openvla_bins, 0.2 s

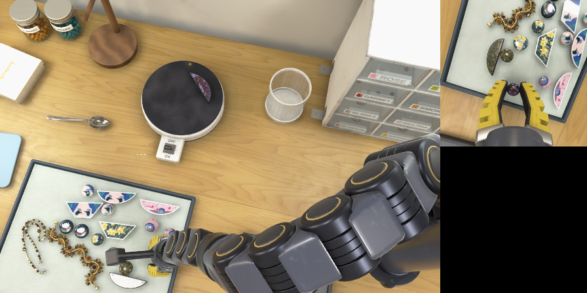R -119 206 803, -39 30 87, 0 -95 32, 22. Camera 865, 0 -31 -95

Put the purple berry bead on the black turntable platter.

131 101 115 128 130 133 55
